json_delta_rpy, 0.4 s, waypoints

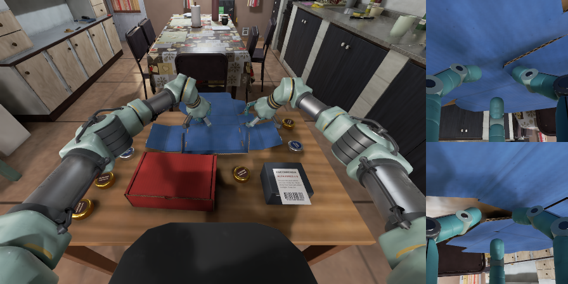R 742 -172 28, 40 39 -83, -19 92 33, 41, tips 0 -29 147, 24 14 146, -24 14 147. L 737 34 33, 44 -26 -86, 9 97 -24, 41, tips 0 28 146, 25 -14 146, -25 -15 147. Base. Head 0 45. Camera 107 -1 518, 70 0 -71, 0 -100 0

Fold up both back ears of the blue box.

{"right": {"position": {"x": -1.3, "y": 49.7, "z": 40.9}, "rotation": {"roll": -0.1, "pitch": 0.3, "yaw": -0.1}, "thumb": {"thumb_x": 0.0, "thumb_y": 0.1, "thumb_z": 0.3}, "index": {"index_x": 0.3, "index_y": -0.4, "index_z": 0.1}, "middle": {"middle_x": 0.1, "middle_y": -0.2, "middle_z": -0.1}}, "left": {"position": {"x": -0.1, "y": 0.3, "z": -5.2}, "rotation": {"roll": -0.6, "pitch": 0.3, "yaw": -0.2}, "grip": 0.30, "thumb": {"thumb_x": 0.0, "thumb_y": 2.8, "thumb_z": 1.0}, "index": {"index_x": 0.3, "index_y": -0.1, "index_z": 0.1}, "middle": {"middle_x": -0.1, "middle_y": 0.0, "middle_z": -0.1}}, "base": {"forward": 0.1, "left": 0.0, "turn_left": 0.0}}
